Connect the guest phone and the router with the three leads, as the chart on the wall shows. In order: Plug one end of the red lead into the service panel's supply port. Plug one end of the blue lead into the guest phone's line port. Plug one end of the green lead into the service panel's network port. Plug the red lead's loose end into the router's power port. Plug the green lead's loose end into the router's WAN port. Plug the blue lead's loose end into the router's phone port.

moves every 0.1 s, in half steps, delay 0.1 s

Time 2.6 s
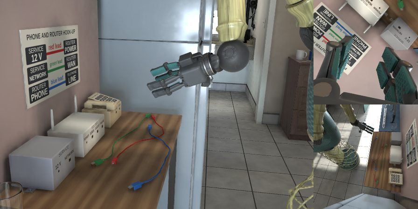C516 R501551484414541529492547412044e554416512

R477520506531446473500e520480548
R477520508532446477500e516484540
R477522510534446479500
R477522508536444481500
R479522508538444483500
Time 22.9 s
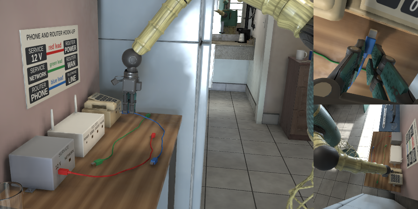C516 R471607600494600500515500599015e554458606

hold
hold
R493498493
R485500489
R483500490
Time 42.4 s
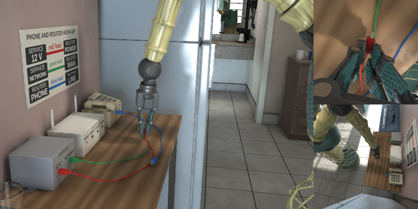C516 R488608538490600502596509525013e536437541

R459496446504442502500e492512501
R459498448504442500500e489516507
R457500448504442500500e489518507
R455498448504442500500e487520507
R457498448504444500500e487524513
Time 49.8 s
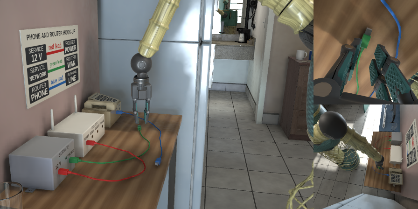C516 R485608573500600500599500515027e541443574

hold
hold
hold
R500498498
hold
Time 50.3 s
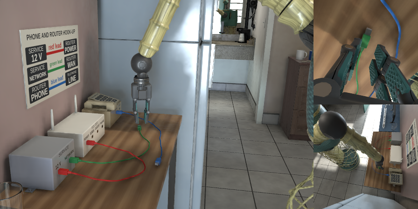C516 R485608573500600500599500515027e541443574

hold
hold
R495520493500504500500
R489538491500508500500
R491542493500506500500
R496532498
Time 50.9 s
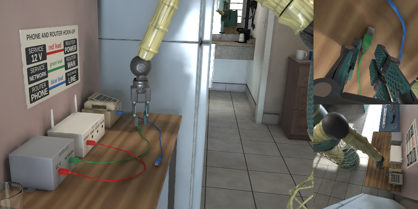C516 R484613571500600500599500512027e537448572

R502516500
hold
hold
R500500498500500500473
hold
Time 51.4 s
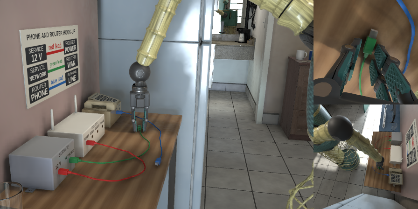C516 R484617571500600500599500512027e536450572

hold
hold
hold
hold
R495474487500498502500e512482503
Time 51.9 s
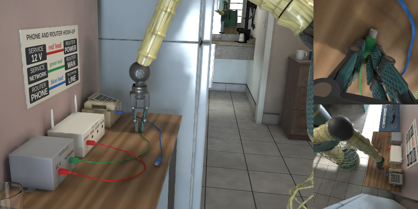C516 R484617571500600500599500512015e536450572

R490452473497492506500
R484454454494476518500
R479474440490460525500
R476488432492450525500
R476494432494446522500
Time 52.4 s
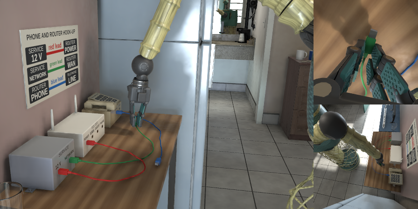C516 R479608559486599493592516537015e541444575

R475496425501442516500
R475496421505442511500
R475498421507442507500
R475498425508442505500e483520490
R472500429512442499500e481524490
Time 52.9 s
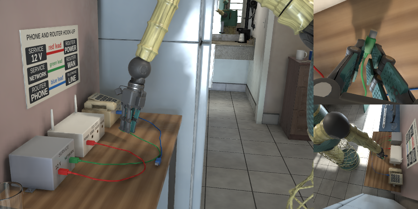C516 R473608538482598487557521579015e538447571

R472500433515444493500e475530484
R468498437517448486500e470534475
R465498447520454482500e465540469
R457498470518468484500e468542475
R453500490511482491500e475538486
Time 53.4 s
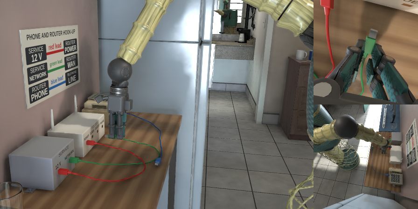C516 R465608524497600497520504598015e532454566

R470500499502492496500e488520495
Re496506498
hold
hold
hold
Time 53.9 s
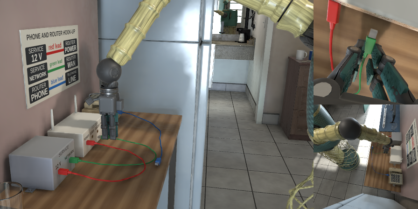C516 R460608524500600499515501599015e528459564

R491498493502500502500
R481496488502500504500
R479496490502500504500
R482498498
R486500503
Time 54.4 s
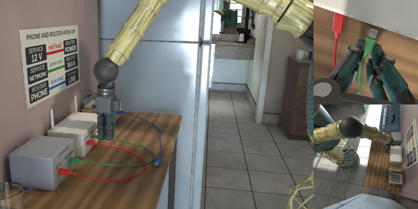C516 R455607522498600501515500599015e527459561

R488500503
R486500503
R486498503
hold
R492500501
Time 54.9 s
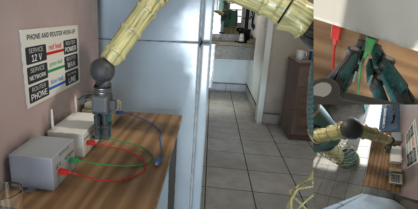C516 R453607523498600500515500599015e527461562

hold
hold
R480500502e498510504
R467500505502500504500e494516503
R467500505e496510500
R476500504499500506500e498500496
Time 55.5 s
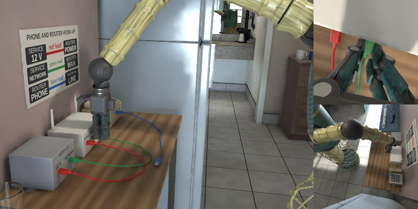C516 R452607523499600501515499599015e526463563

Re499498494
hold
R480500502
R490500501
R502500498500500504500
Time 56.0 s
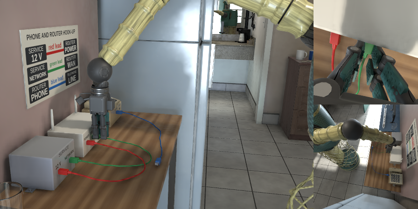C516 R451607523499600500515500599015e526463562

R504498498
hold
hold
R500498498500498500512
hold
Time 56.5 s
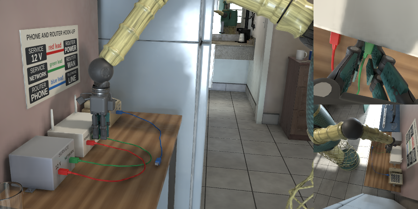C516 R451608523497600500516500599015e526462562

hold
R500500500
hold
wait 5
R502498500
hold
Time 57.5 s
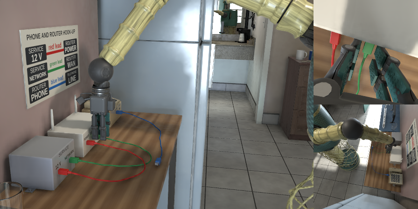C516 R451608523497600500515500599027e526462562

hold
hold
R516478496
R535456493498496502500e526456519
R547446488491480513500e544446546
R556456483482464522500
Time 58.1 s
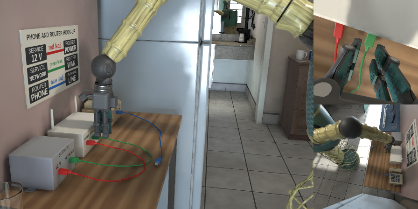C516 R456601522495600499512502599027e532454567

R560472477482454524500
R565484470486448523500
R570490462494446518500
R572492460503444514500e520472504
R574494463509444511500e513474489
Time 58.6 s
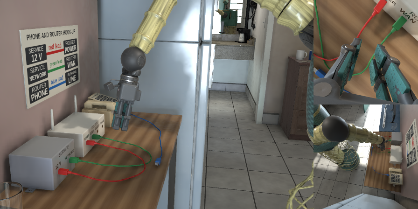C516 R471596516481596482471512595027e541446576

R574498463511444507500e510474481
R576500463511442507500e506476474
R574502461512442505500e503478470
R574508463516444499500e494492475
R567514468523448492500
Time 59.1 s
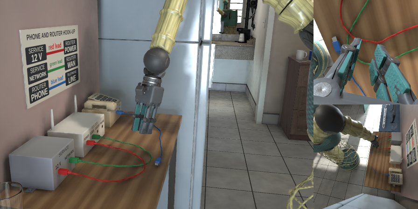C516 R492595506482597481425499567027e543438569

R555530475528450484500
R540544482528456481500
R523552488520470484500
R508550497511484491500e464544479
R504532500e479528490
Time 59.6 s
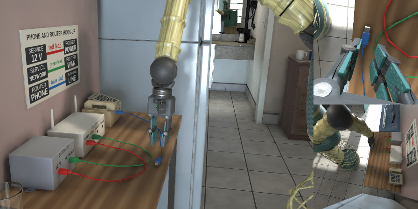C516 R505605500499600499404499529027e533447559

R502512500e494508497
R500500500500500500500
hold
hold
R500518500500494500500
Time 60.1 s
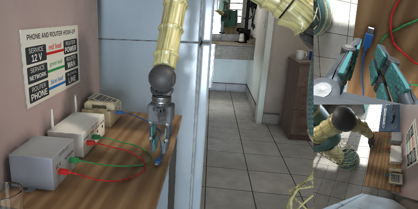C516 R505608500500600500404500527027e532448559

R500536502500488500500
R498540500
R498532500
R500518500
hold
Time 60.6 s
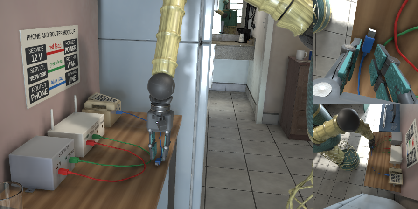C516 R505616500500600500402500522027e528453555

hold
hold
R500498500500500500473
hold
hold
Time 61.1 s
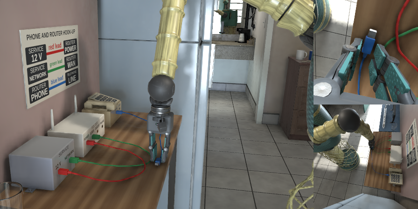C516 R505616500500600500402500522015e529453555

hold
hold
hold
R498470504502502502500
R493442509503506506500e529454511
R486432519508520517500e537424469
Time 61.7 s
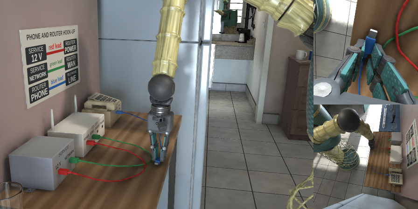C516 R505614501499600500403499523015e530451555

R479440532514534527500
R468454543515544532500
R461468557513550531500e524450416
R453480570506554525500
R450488582498558518500
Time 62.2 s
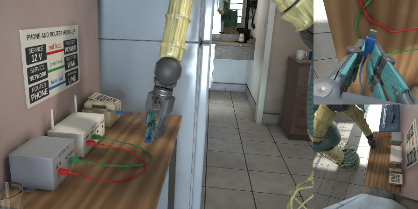C516 R498600510479597514417475550015e539432538

R448494586493560513500
R448498582491562511500e500514560
R449500578491560511500e498520562
R448502580489560509500e498522564
R451506576484558503500e503536595
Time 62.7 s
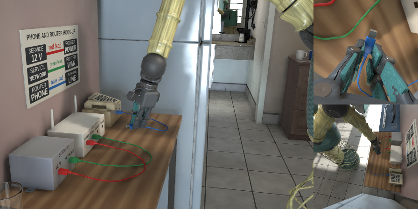C516 R482599534478595521466472590015e539436555

R452508568476554494500
R452516558469550485500e508570629
R454522546466546479500e505584621
R455530530474534481500e494588588
R456534516485518489500e486574547
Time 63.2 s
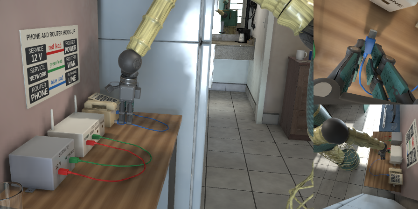C516 R470602549495600507507494600015e540450581

R473526506e487542515
R490510499e494516503
R500498496500500502500e500500500
hold
hold
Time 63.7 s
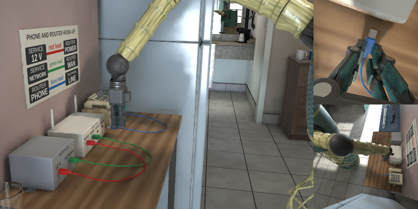C516 R464607552500600500515500599015e538461587

hold
hold
hold
R500498498
hold
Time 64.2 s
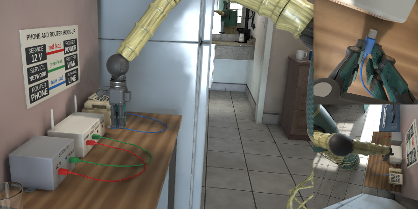C516 R464607552500600500515500599015e538461587

hold
hold
R491498493502500504500
R481498488501500506500
R479498492
R482500498500500502500
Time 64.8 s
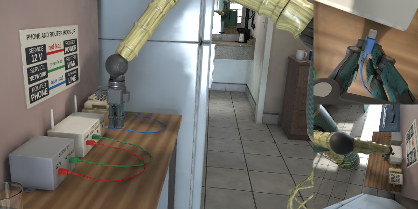C516 R461607550497600501515500599015e537461585

R486500503
R488500503
R486498501
R486498501
R490498501
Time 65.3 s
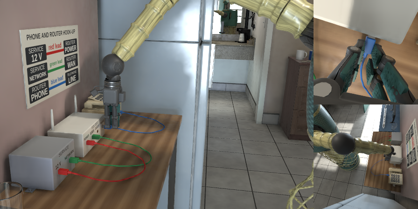C516 R457607551498600500515500599015e536463585

hold
hold
R480500502502500504500
R467500505
R469500505
